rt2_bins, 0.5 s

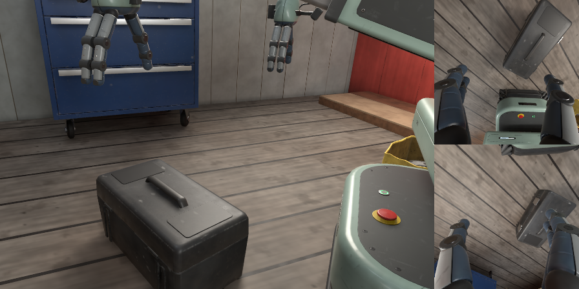R 480 -212 488, 0 0 -100, 0 100 0, 126, tips 0 -75 146, 12 73 147, -12 73 147. L 671 181 512, 0 0 -100, 0 -100 0, 126, tips 0 75 145, 12 -74 147, -12 -74 147. Camera 300 659 613, 35 -86 -38, -92 -38 3

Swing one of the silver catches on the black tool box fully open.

0 134 157 63 148 129 104 47 128 140 130 128 116 129 128 116 129 122 196 128 128 128 156 0 128 128 128 128 128 128 128 128 128
